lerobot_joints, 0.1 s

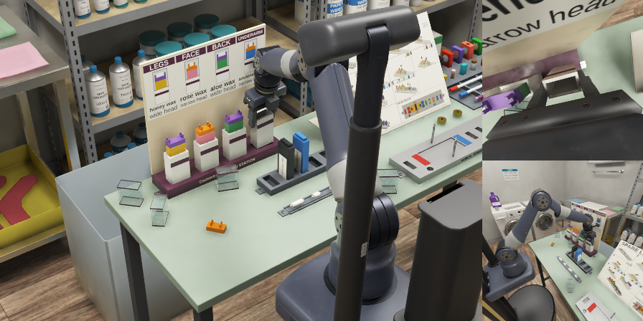R joints 15 47 66 0 52 -14, 645 -151 122, 26 -6 -96, -1 -100 6, 57. Torso joints 510. Base. Camera -764 875 1245, 67 -45 -59, -57 -82 -2
{"j1.pos": 14.5, "j2.pos": 47.0, "j3.pos": 65.7, "j4.pos": 0.2, "j5.pos": 51.8, "j6.pos": -14.5, "grip.pos": 52, "t1.pos": 509.9, "forward.pos": 0.0, "left.pos": 0.0, "turn_left.pos": 0.0}

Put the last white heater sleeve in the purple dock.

{"j1.pos": 14.5, "j2.pos": 47.2, "j3.pos": 65.6, "j4.pos": 0.4, "j5.pos": 52.4, "j6.pos": -14.5, "grip.pos": 45, "t1.pos": 509.9, "forward.pos": 0.0, "left.pos": 0.0, "turn_left.pos": 0.0}
